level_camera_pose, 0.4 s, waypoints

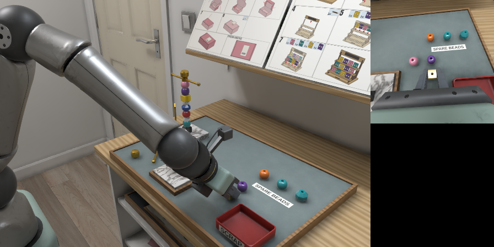R 86 482 613, 51 77 40, 62 0 -79, 21. Camera 525, -2 44 90, 100 4 0
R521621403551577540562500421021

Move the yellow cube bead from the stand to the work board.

R521622403551577540562500421000
